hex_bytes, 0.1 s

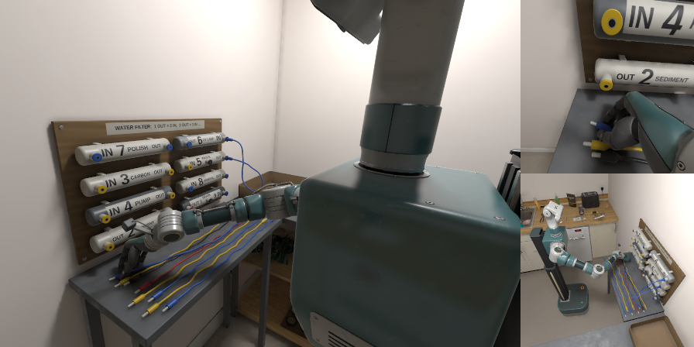R -390 490 597, -38 86 -35, -68 0 74, 7, tips 16 32 125, 15 64 126, 7 43 74, -10 41 66, -21 39 60. Base. Camera 505, 1 27 96, 100 -5 0

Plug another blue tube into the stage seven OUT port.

7FC800800800800800FFF8038208028017E6801800800800800800800800800800800800800
